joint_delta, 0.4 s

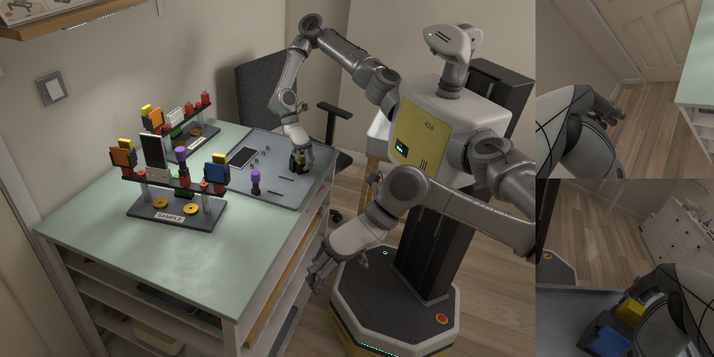R joints 95 97 -125 126 -45 39 91, 371 -282 48, 0 0 -100, -9 100 0, 64, tips 12 11 134, 26 91 135, 7 90 135, -11 44 71. L joints 66 86 -48 126 72 -76 60, 604 339 233, 0 0 -100, -100 0 0, 104, tips 9 10 133, 25 -112 135, 6 -113 135, -11 -113 131. Torso joints 625. Base. Camera 936 763 872, -30 -73 -61, -93 38 0

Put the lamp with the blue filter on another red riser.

R500500500500500500500480t502509500i500491500m500491500r500500500 B500500500
